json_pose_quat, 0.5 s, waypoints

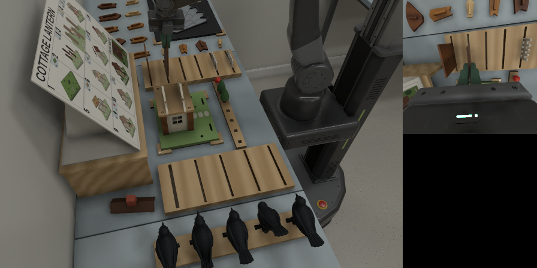R 518 -190 145, 9 -14 -99, -100 0 -9, 4. Base. Camera 569 724 763, -11 -62 -77, -98 20 -2
{"arm": {"position": [0.518, -0.190, 0.145], "rotation": [0.020, 0.704, -0.706, 0.081], "gripper": 0.004}, "base": [0.000, 0.000, 0.000]}

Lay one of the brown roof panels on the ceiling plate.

{"arm": {"position": [0.488, -0.125, 0.176], "rotation": [-0.197, 0.624, -0.720, 0.231], "gripper": 0.000}}
